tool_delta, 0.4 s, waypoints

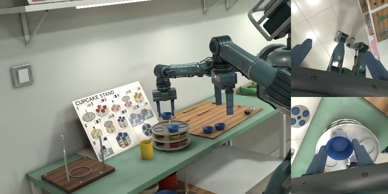R 44 548 1710, 1 100 1, 100 -1 1, 53. L 231 387 1231, 0 100 0, -12 0 99, 110. Base. Camera 689, -3 26 97, 99 10 0

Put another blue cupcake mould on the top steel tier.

R500500526500500500494 L500500500 B500500500
